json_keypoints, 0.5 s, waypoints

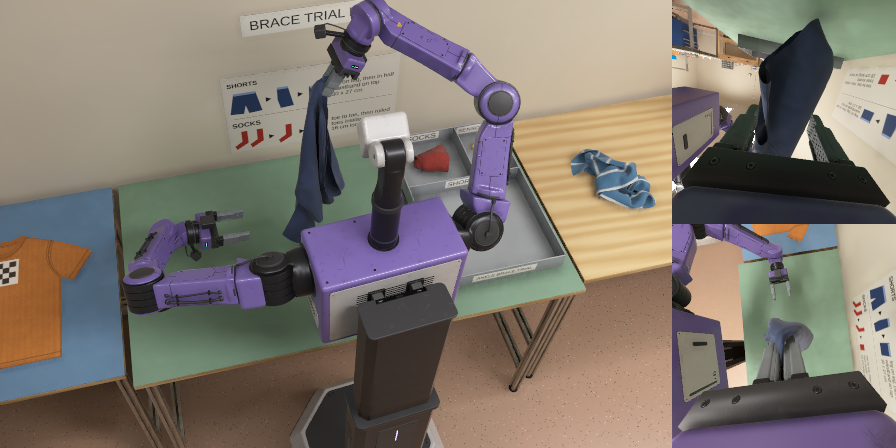R 433 14 631, 1 50 -87, 100 0 0, 8. L 425 261 201, -1 -99 -14, 100 -1 0, 69. Base. Camera -767 381 1770, 57 -19 -80, -30 -95 1
{"right": {"points": [432.7, -46.3, 735.3, 419.2, 13.6, 631.2, 447.5, 13.5, 631.3]}, "left": {"points": [425.3, 379.9, 217.7, 469.1, 260.8, 201.3, 380.1, 261.3, 201.3]}, "base": [0.0, 0.0, 0.000]}

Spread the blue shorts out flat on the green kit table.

{"right": {"points": [428.7, -46.1, 735.3, 419.1, 14.5, 631.2, 447.6, 12.5, 631.3]}, "left": {"points": [425.4, 378.9, 217.4, 469.1, 259.7, 201.0, 380.2, 260.3, 200.9]}, "base": [0.1, 0.0, 0.000]}
